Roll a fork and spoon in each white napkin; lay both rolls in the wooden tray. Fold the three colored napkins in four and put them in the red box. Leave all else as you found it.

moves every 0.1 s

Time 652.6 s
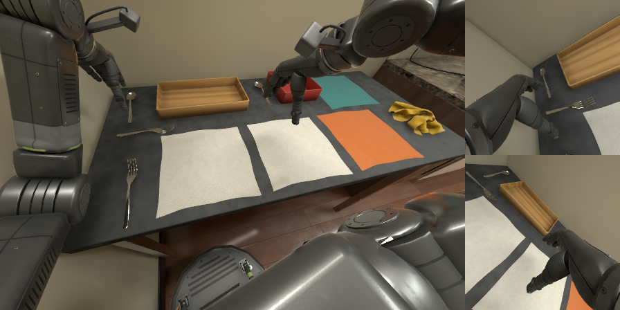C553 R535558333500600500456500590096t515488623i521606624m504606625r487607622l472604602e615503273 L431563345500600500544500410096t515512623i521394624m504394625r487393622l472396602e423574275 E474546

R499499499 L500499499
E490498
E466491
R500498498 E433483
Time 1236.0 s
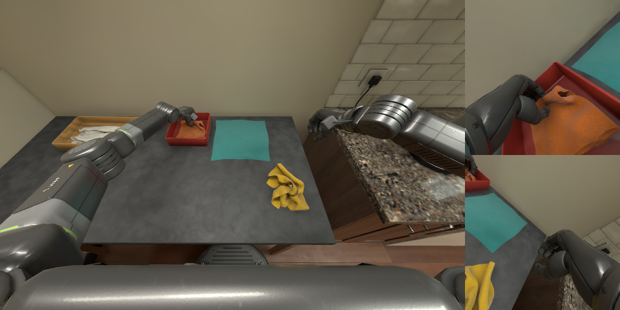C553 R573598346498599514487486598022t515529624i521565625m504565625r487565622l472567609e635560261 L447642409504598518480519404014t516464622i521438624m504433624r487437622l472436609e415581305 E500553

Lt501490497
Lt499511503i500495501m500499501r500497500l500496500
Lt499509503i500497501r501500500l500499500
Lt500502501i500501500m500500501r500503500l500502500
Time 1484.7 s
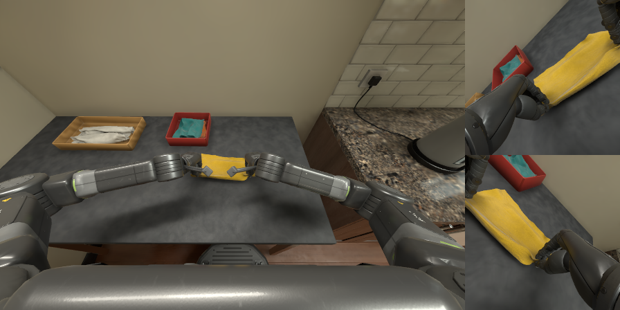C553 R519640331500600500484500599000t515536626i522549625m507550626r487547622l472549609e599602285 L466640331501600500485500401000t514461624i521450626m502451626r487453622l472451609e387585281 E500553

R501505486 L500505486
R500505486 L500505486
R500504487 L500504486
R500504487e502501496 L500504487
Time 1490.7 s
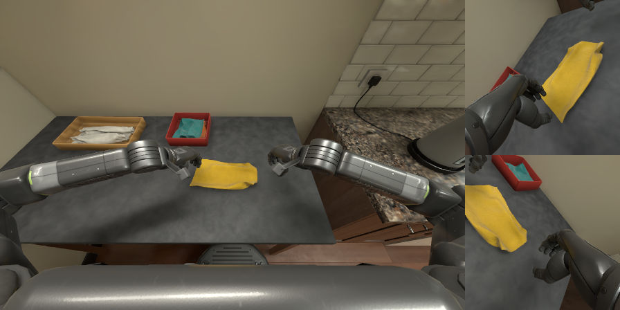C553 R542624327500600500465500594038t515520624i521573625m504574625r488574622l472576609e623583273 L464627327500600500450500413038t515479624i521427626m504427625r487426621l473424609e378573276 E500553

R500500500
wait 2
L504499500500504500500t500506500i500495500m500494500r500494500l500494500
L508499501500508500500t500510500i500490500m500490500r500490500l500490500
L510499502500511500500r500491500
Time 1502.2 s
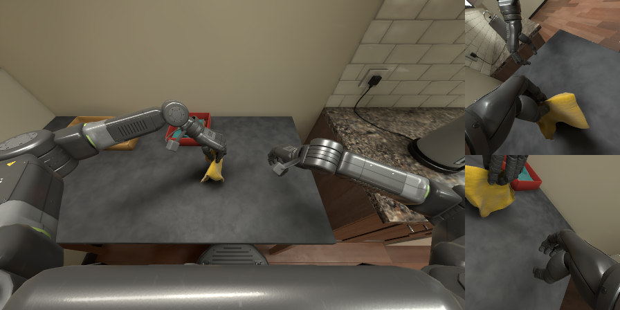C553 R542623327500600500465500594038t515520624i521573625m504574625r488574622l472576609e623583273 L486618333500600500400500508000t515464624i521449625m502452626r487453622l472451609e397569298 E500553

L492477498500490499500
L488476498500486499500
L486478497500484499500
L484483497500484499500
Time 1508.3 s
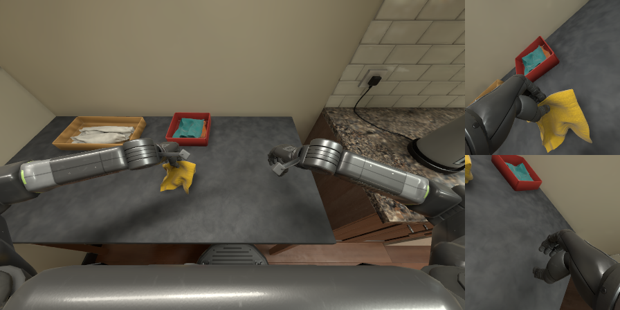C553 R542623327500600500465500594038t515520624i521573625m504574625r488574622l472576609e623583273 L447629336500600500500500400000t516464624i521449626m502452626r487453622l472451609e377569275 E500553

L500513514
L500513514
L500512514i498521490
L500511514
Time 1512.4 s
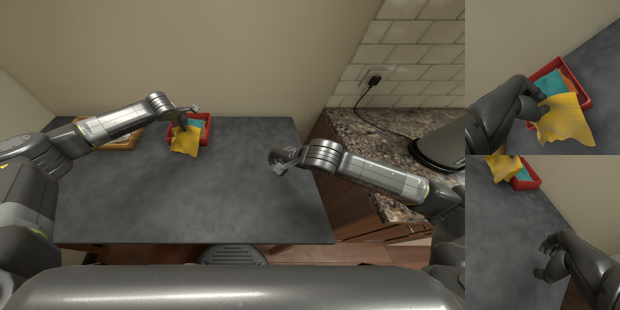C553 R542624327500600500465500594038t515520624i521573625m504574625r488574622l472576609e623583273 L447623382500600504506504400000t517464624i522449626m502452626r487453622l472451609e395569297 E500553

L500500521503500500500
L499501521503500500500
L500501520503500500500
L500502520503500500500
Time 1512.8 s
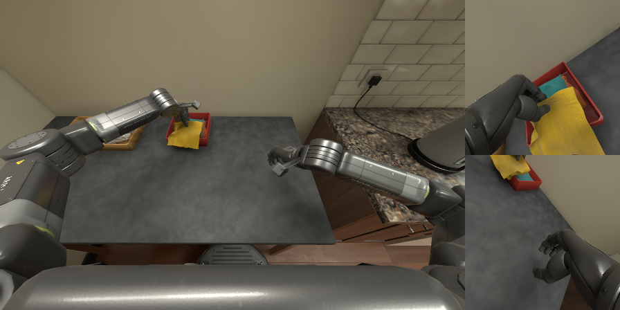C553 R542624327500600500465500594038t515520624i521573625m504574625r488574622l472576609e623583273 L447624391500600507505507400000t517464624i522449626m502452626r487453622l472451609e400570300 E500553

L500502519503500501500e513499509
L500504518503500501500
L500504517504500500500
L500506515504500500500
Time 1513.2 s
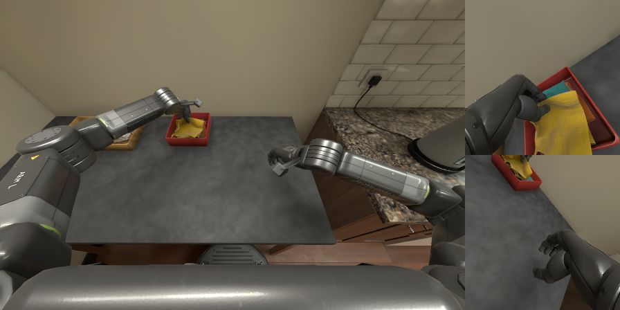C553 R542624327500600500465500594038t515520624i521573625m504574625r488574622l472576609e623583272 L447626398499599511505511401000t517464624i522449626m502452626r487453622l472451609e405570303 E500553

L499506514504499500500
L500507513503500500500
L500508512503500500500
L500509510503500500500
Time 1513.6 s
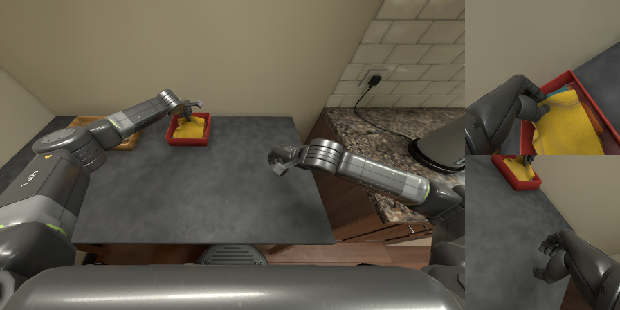C553 R542623327500600500465500594038t515520624i521573625m504574625r488574622l472576609e623583273 L447628404500599514505514401000t517464624i522449626m502452626r487453622l472451609e409572305 E500553

L500509508503500500500
L500509506503500500500
L500510505
L499511504
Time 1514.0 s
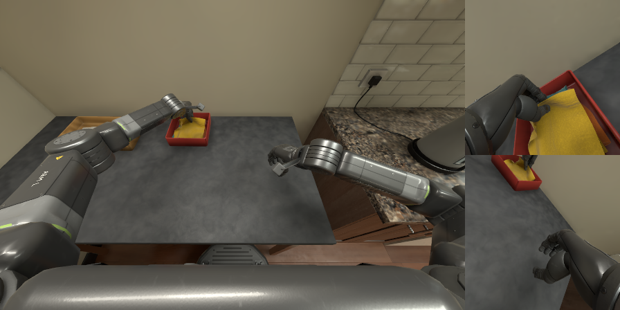C553 R542624327500600500465500594038t515520624i521573625m504574625r488574622l472576609e623583272 L447632407499598518505518402000t517464624i522449626m502452626r487453622l472451609e413575306 E500553

L500510504501500500500
L500506502
hold
hold
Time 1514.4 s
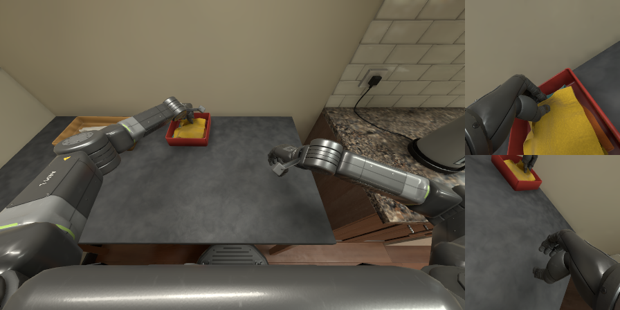C553 R542624327500600500465500594038t515520624i521573625m504574625r488574622l472576609e623583272 L447636409499598519505519402000t517464624i522449626m502452626r487453622l472451609e415576306 E500553

hold
hold
hold
L499499499
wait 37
L500500498t503465483i497520491m503510495r500499500l500499501
L500502498t501477490i498510495m502503497r500494500l499494501
Lt499496498i499494500m502490500r500487500l499488501
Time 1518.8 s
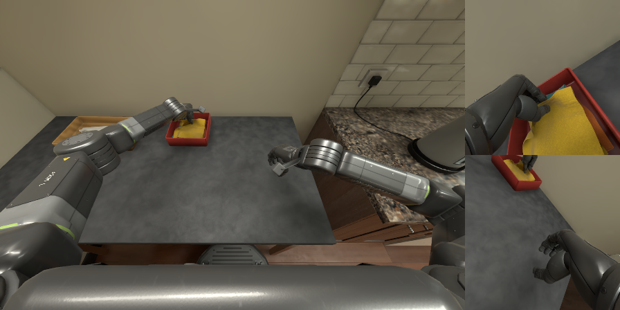C553 R542624327500600500465500594038t515520624i521573625m504574625r488574622l472576609e623583272 L447637409499598518505518402000t517464624i521449626m502451626r487451622l472449610e414577306 E500553

Lt498507500i500485501m501485500r500484501l501483500
Lt499511500i501483500m501486499r501491499
Lt499511501i500490499m501490500r500493500
Lt500504500i500498499m501496500
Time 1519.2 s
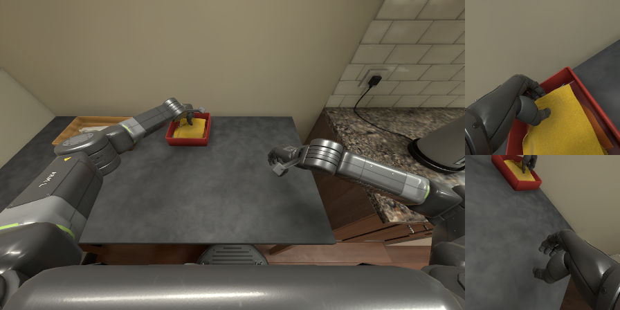C553 R542624327500600500465500594038t515520624i521573625m504574625r488574622l472576609e623583272 L447637409499598518505518402023t515472624i521433626m504435625r488437621l473433610e415577306 E500553

hold
Lm500501500r500499500
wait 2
L499494499
L499489498
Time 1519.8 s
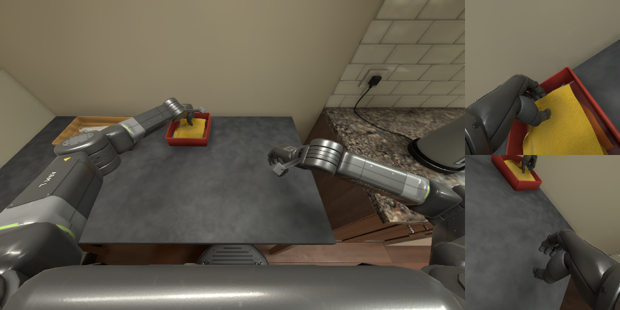C553 R542624327500600500465500594038t515520624i521573625m504574625r488574622l472576609e623583272 L447637409499598518505518402023t515473624i521434625m504434625r488434622l473432610e414577306 E500553

L499485498
L500484498
L500482498
L500480498e495488501
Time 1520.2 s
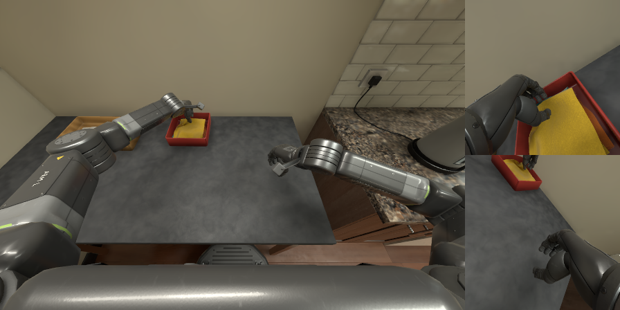C553 R542624327500600500465500594038t515520624i521573625m504574625r488574622l472576609e623583272 L447631408499598519505519402023t515473624i521434625m504434625r488434622l473432610e412574306 E500553

L499479497499500500500
L499478495
L498479493499499500500
L497480492498499500500
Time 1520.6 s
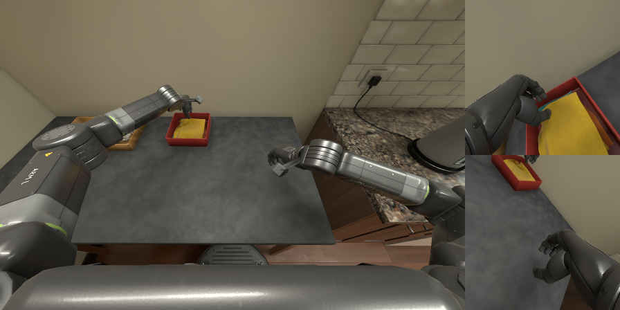C553 R542624327500600500465500594038t515520624i521573625m504574625r488574622l472576609e623583272 L447623407499598518506518402023t515473624i521434625m504434625r488434622l473432610e409570306 E500553

L494482492498499500500
L492483492498499500500
L491486492
L490487492499498499500
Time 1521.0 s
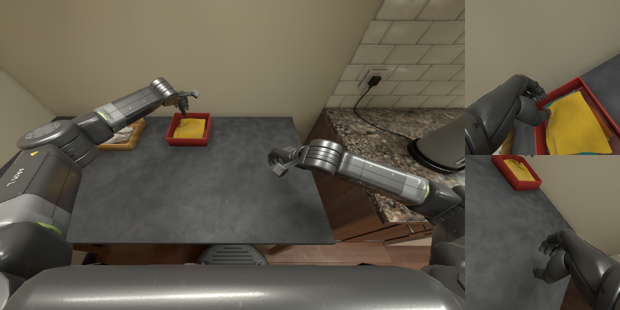C553 R542624327500600500465500594038t515520624i521573625m504574625r488574622l472576609e623583272 L444617404499599515507515401023t515473624i521434625m504434625r488434622l473432610e406567304 E500553

L490489493
L490490493499499500500
L493494495
hold
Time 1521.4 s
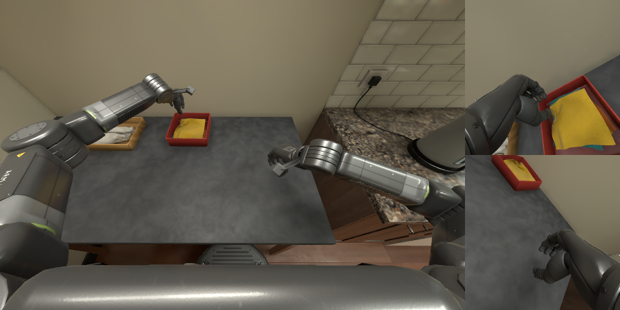C553 R542624327500600500465500594038t515520624i521573625m504574625r488574622l472576609e623583272 L441614402499599514509514401023t515473624i521434625m504434625r488434622l473432610e402566303 E500553

hold
hold
hold
R501496499t500497500i500504500m500503500r500503500l501504500 L498497494500499500500t500503500i500496500m500496500r500496500l500496500
R503493499500501500500t500491500i500509500m500509500r500509500l501507500 L495495488500498500500t500509500i500491500m500490500r500490500l500490500
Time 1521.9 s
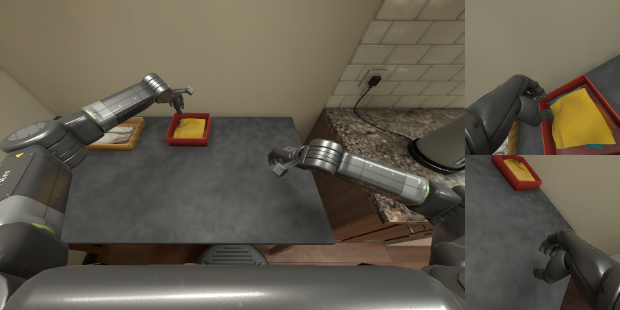C553 R542624327500600500465500594039t515520624i521574625m504574625r488574622l472577609e623583272 L440614401499599514509514401025t515473624i521433625m504434625r488433622l473431610e402566302 E500553

R504491499t500486500i500514500m500514500r500514500l500514499 L493494485500497500500t500514500i500486500m500486500r500488500l500487500
R504491498500501500500t500483500i500516500m500516500r500517500l500513498 L493494484500497500500t500517500i500484500m500484500r500487500l500484499
R504491499500502500500t500482500i500517500m500517500r500517500l500513497 L494494484500497500500t500518500i500483500m500483500r500485500l501487499
R504490499t500483499i500514500m500517500r500513500l500512495 L493494483500497500500t500518500i500483500m500483500r500482500l500488497e487495491
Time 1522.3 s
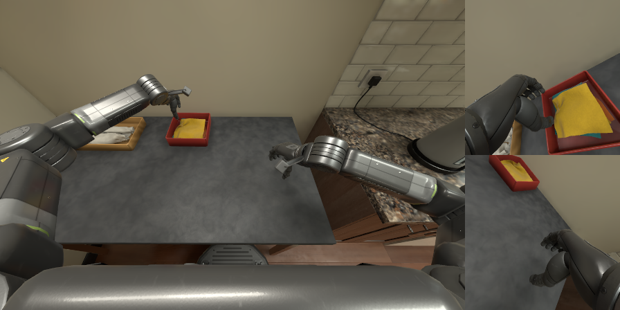C553 R544620327500600500467500594078t515501624i521594626m504594625r488594622l472593607e625581272 L438612395498599514513514402063t515492624i521414626m504414625r487416622l473412609e397565299 E500553

R505490500500502500500t500487499i500509500m500513500r500512500l500510495 L493494482500497500500t500517500i500486500m500483500r500480500l500488496e487494491
R505490499i500507499l500507496 L492493481500496500500t500514499i500486499m500485500r500483499l500490495
R506490499500502500500l500503498 L491493479499496500500r500491499
R506489499500502500500l500500501 L491492478499496500500l499493497
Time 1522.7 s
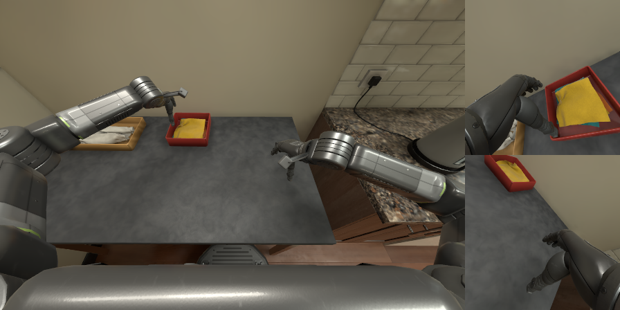C553 R546617327500600500469500595096t515488623i521604625m504606626r488606622l472603602e626579272 L435610389498599514517514403096t515510624i521397625m504395626r487395622l473402606e391563295 E500553

R506489499500502500500r500501500 L491493477500496500500r500499500l499494497
R506488499500502500500 L491493476500496500500
R507489499500502500500l500501499 L490493475500495500500
R507489499500502500500l500502499 L490492475499495500500
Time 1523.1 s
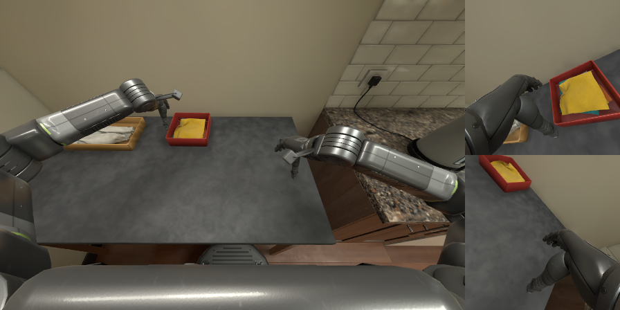C553 R548613327500600500472500596096t515488623i521606624m504606626r488607622l472602603e627577271 L432607380497599514523514404096t515512623i521394624m504393625r487393622l472396603e386563289 E500553

R508489499500502500500l500501500 L490493474499496500500
R508489498500502500500l500501500 L490492473499496499500
R508490498 L489493473499496499500
R507490498500501500500 L490493474498496500500e487492484
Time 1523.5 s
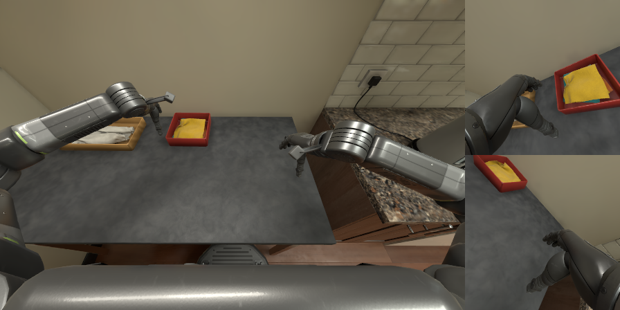C553 R552609327500600500475500597096t515488623i521606624m504606626r488607622l472604602e629574269 L427604369497599513529513405096t515512623i521394624m504393625r487393622l472396602e380561282 E500553

R507491499500501500500 L490493475498496500500
R508491499 L491493476499496500500
R508492499500501500500 L491493476499497499500
R507492498 L492494477499497499500
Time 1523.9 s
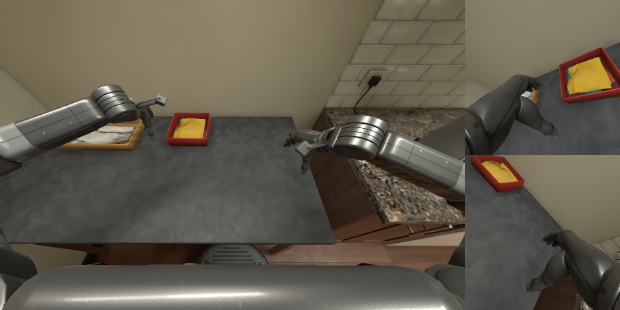C553 R554606327500600500476500597096t515488623i521606624m504606626r488607622l472604603e630572268 L424602361496599511534512407096t515512623i521394624m504393625r487393622l472396602e376559276 E500553

R506493498500501500500 L492494478499497500500
R506493498 L493495480499497500500
R506494498500501500500 L493495481499497500500
R506495499 L493495482498497500500
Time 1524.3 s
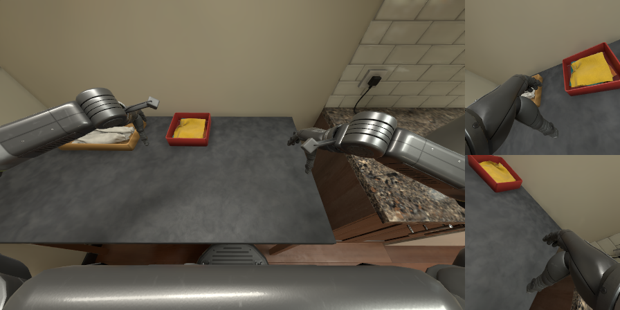C553 R557603327500600500477500597096t515488623i521606624m504606626r488607622l472604603e632570266 L420600352496599510538510408096t515512623i521394624m504393625r487393622l472396602e373558271 E500553

R506495499500501500500 L494495483
R505495499500501500500 L494495484499498500500
R505495498 L495496485499498500500
R504496499500501500500 L495497486499497499500
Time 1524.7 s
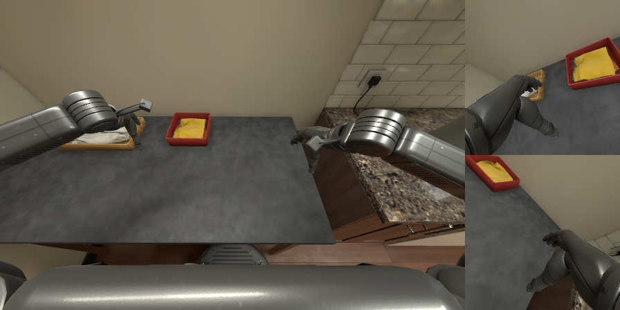C553 R559602326500600500478500598096t515488623i521606624m504606626r488607622l472604603e633568264 L418599345496600508541509409096t515512623i521394624m504393625r487393622l472396602e370557266 E500553

R503498499 L497498491
hold
hold
R500499500
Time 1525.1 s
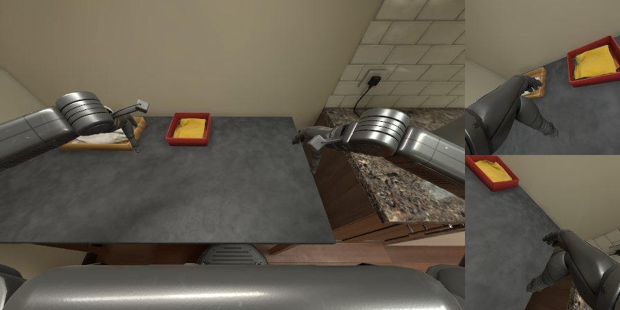C553 R560601326500600500479500598096t515488623i521606624m504606626r488607622l472604603e633568264 L417598343497600508543508410096t515512623i521394624m504393625r487393622l472396602e370556264 E500553

hold
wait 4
L501499500
hold
hold
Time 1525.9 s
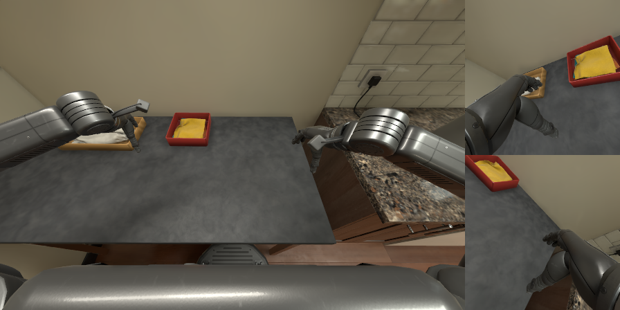C553 R560601326500600500479500598096t515488623i521606624m504606626r488607622l472604603e633568264 L417598343497600507543508410096t515512623i521394624m504393625r487393622l472396602e370556264 E500553

hold
hold
hold
hold
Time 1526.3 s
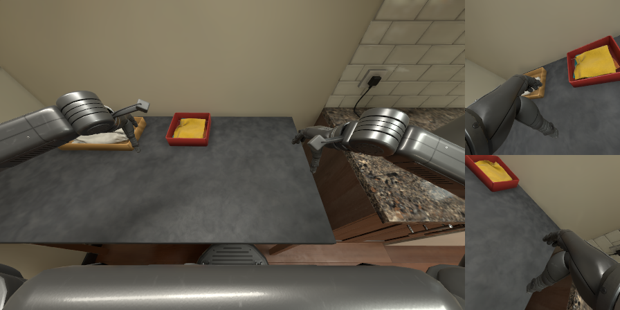C553 R560601326500600500479500598096t515488623i521606624m504606626r488607622l472604603e633568264 L417598343497600507543508410096t515512623i521394624m504393625r487393622l472396602e370556265 E500553

hold
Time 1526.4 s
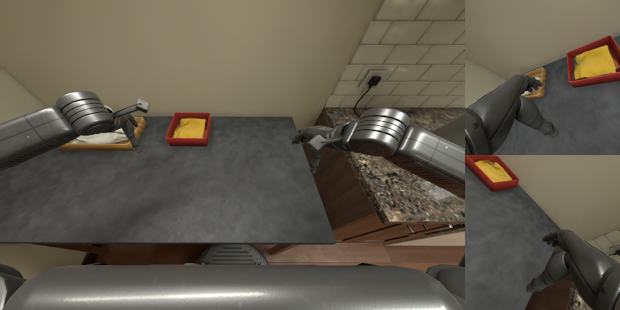C553 R560601326500600500479500598096t515488623i521606624m504606626r488607622l472604603e633568264 L417598343497600507543508410096t515512623i521394624m504393625r487393622l472396602e370556265 E500553

hold
hold
hold
hold
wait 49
done
